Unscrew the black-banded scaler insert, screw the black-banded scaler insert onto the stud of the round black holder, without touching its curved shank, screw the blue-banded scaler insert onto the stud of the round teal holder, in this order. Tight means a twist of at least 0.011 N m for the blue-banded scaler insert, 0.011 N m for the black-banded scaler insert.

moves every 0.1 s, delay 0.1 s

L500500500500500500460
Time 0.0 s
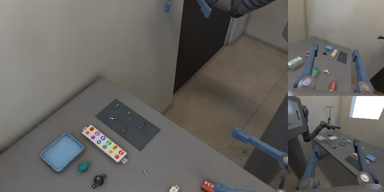C550 R535630446511507401404477487124e599669516 L543640324410507542542492590124e657689327

L491504503499499497460
L476509507498499493460
L460515512497498489500
L449520515496497486460e452499476
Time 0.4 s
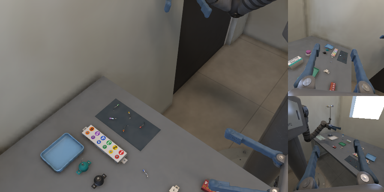C550 R535630446511507401404477487124e599669516 L536642326410513542541491591086e652689323

L443522517496496484464e443497477
L440524518495496482500e437494478
L440524518495495482500e436489478
L441522518495495483500e442477454
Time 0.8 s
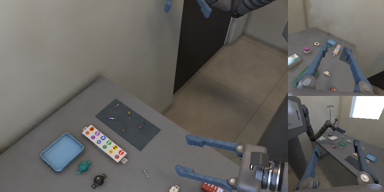C550 R535630446511507401404477487124e599669516 L515651332413534536534488593050e633688316

L442521519495495483500e447455418
L441522518494495483500e443431397
L441526516494494483500e435417408
L441528513494493483500e429419439
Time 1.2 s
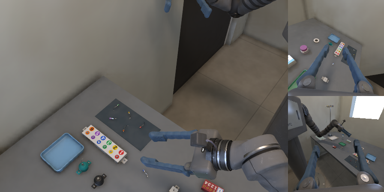C550 R535630446511507401404477487124e599669516 L495658340420552529527488596050e613670289

L441528511494493483500e427431473
L440526512494493483500e427445501
L440524514494493483500e428455521
L440525517494493484500e430455532
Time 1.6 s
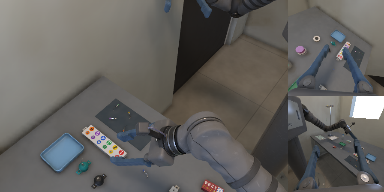C550 R535630446511507401404477487124e598669516 L477666343428566520518490598050e589650285

L442528517494493484500e434452537
L445532516493493484500e438450542
L451537513493493485500e445453547
L459542510493493486500e453458551
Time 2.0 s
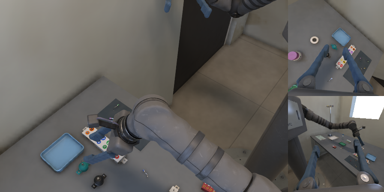C550 R535630446511507401404477487124e599669516 L459676349440579510509494599050e568635298

L468544506494493488500e463467550
L477542503495494492500e475482545
L485534501497496495500
L493521501
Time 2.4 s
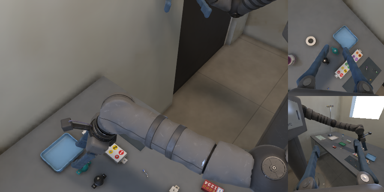C550 R535630446511507401404477487124e599669516 L450691350450586501502500600050e558627313

hold
L499504501
hold
L500501501
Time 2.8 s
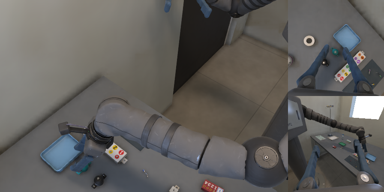C550 R535630446511507401404477487124e599669516 L449693350450587501502500600050e558628316

hold
hold
L498507501500499500480
L497514502500498500472e497499509
L497519502
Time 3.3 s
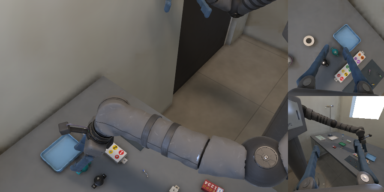C550 R535630446511507401404477487124e599669516 L449694350450587501501500600050e557628317

L498520501500499500473
L499518500
L500515500
L500511500
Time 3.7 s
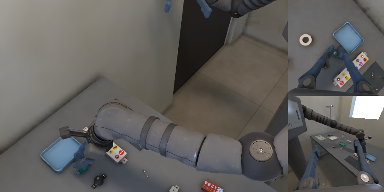C550 R535630446511507401404477487124e599669516 L448701351450587500500500600016e557630320

L500507500
L500504500
L500502500
hold
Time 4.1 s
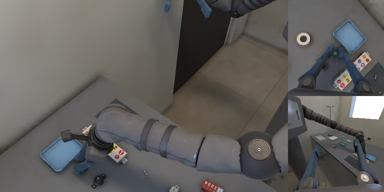C550 R535630446511507401404477487124e599669516 L448702351450587500500500600016e557631320

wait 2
L500500500500500500497
hold
L501499500500500500484
hold
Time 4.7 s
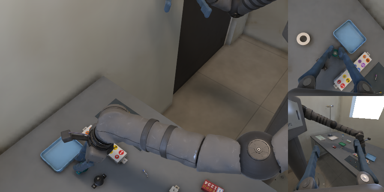C550 R535630446511507401404477487124e599669516 L448702350450587500500500600011e557631320

L501501500
hold
L501501500500498500500
L501501500500495500500
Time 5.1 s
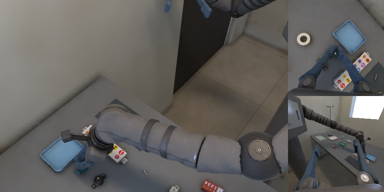C550 R535630446511507401404477487124e599669516 L448702350450586500500500600003e557631320

L501501499500490500500
L501501499500485499500e495493511
L501501499500481499500e493489515
L501501498500480500500e492487519
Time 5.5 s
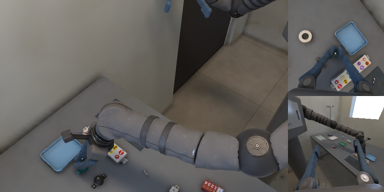C550 R535630446511507401404477487124e599669516 L448702350451587491483500598003e556629323

L502501498500479500500e492487521
L502501498500480500500e493488524
L502501498500480500500e494491527
L502501499500481500500
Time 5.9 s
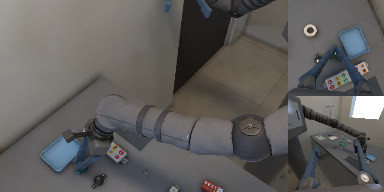C550 R535630446511507401404477487124e599669516 L448702349453586481464500593003e554625330

L502501499500483500500
L502501499501486500500
L502501500501491500500
L501501500500495499500
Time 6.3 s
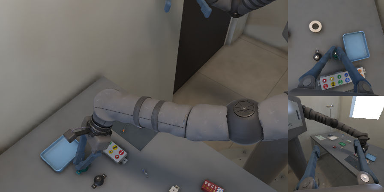C550 R535630446511507401404477487124e599669516 L449702349457586474449500586003e553624338

hold
hold
hold
hold
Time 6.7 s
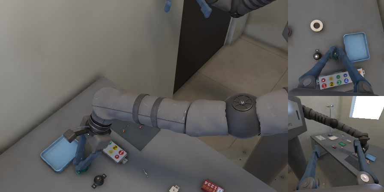C550 R535630446511507401404477487124e599669516 L449702349458586473447500585003e553624340

L501501501500500500530
hold
hold
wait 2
L500499499
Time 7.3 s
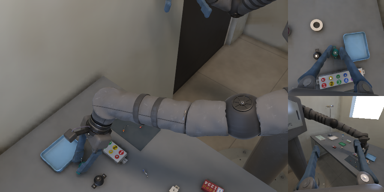C550 R535630446511507401404477487124e599669516 L449703349458587473447500585036e553624340

L500499499499502500500
L501496499494512498500
L502494500489524497500
L503492500484533495500
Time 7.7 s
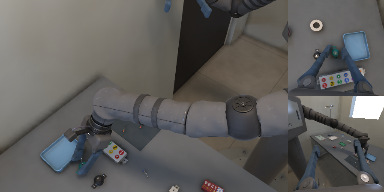C550 R535630446511507401404477487124e599669516 L449702349456586473457506590036e553624336

L503493500481538495500
L503494500480539494500
L503495499479538495500
L501495499478538495500
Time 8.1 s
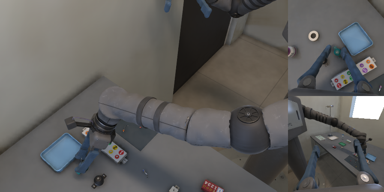C550 R535630446511507401404477487124e599669516 L450700349451583475494526596036e553621327

L501497499477537495500
L500497499477537495500
L500497499476537495500
L500498499476536495500
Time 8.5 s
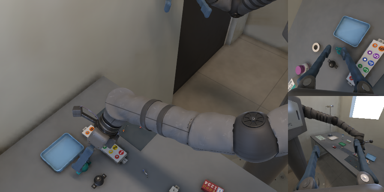C550 R535630446511507401404477487124e599669516 L450698349444579476539551577036e553617322

L499499499475536495500
L498500498475535496500
L498502498475533496500
L498501498482524497500
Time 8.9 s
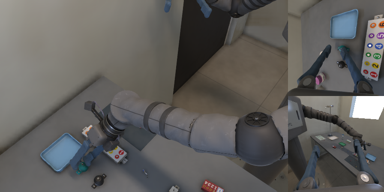C550 R535630446511507401404477487124e599669516 L450698348438575478566565538036e553614320

hold
hold
hold
hold
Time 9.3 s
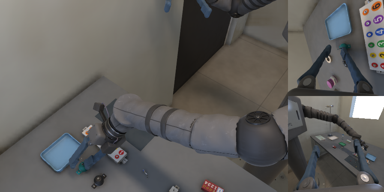C550 R535630446511507401404477487124e599669516 L450698348437574478570567524036e553613320

hold
L498500500
L497500500
L496500502
L497500504
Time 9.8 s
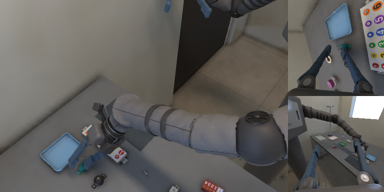C550 R535630446511507401404477487124e599669516 L449698348437575478570567524036e553614320

L497500505
L497501506
L497501506
L497501506
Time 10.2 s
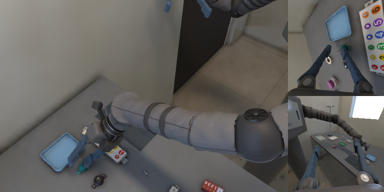C550 R535630446511507401404477487124e599669516 L448698350437575478571566524036e553614322

L497501505
hold
hold
hold
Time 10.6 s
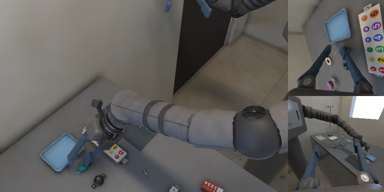C550 R535630446511507401404477487124e599669516 L448698351437575478571566524036e552614324

hold
L500501500
L502501500
L503501498
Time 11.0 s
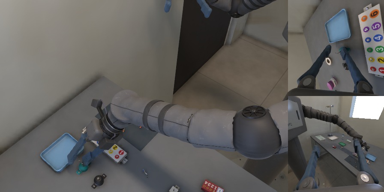C550 R535630446511507401404477487124e599669516 L448698351437575478571567524036e552614324

L505501494
L504500491
L503500490
L500500492
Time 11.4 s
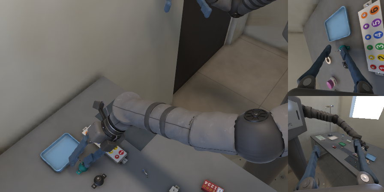C550 R535630446511507401404477487124e599669516 L449698349437574478570567524036e553614321

L497500495
L496500500
L496500504
L496500506
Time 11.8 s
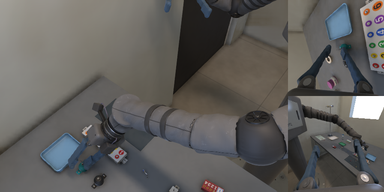C550 R535630446511507401404477487124e599669516 L449698348437575479571566524036e553614321

L496500506
L496499506
L496499506
L496499505
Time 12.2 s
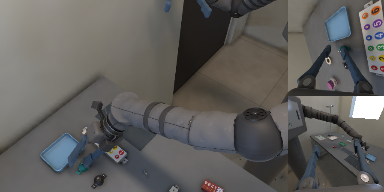C550 R535630446511507401404477487124e599669516 L448698350437575478571566524036e553614323

hold
hold
hold
L500500500
L502500500
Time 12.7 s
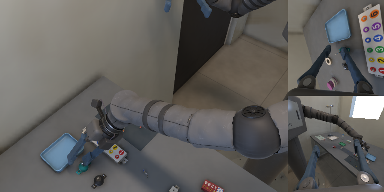C550 R535630446511507401404477487124e599669516 L448698351437575478571566525036e552615324

L503500498
L504500494
L504500491
L503500490
